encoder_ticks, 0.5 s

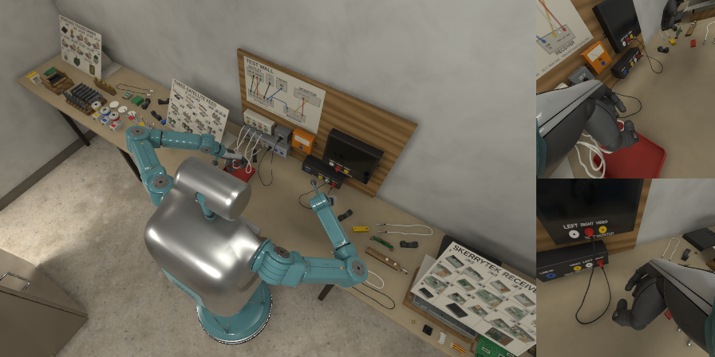R joints 50 50 -58 117 35 -82 117, 501 -208 166, 19 49 -85, 65 -71 -26, 11, tips 17 29 106, 18 65 108, 7 43 74. L joints 85 70 -99 122 74 -37 28, 413 204 183, -14 -22 -97, -85 53 0, 10, tips 17 -29 106, 17 -66 108, 7 -44 74. Torso joints 367. Base. Camera -203 -376 1418, 45 29 -84, 55 -83 1
2620,2616,1388,3377,2445,1119,3385,11,17,29,106,18,65,108,7,43,74,3017,2845,917,3434,2894,1631,2369,10,17,-29,106,17,-66,108,7,-44,74,367,0,0,2048

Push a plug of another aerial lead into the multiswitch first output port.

2499,2825,1295,3507,2321,1499,3136,11,17,28,107,18,65,108,7,44,74,3019,2845,918,3436,2894,1628,2370,11,17,-29,106,17,-65,108,7,-44,74,366,0,0,2048
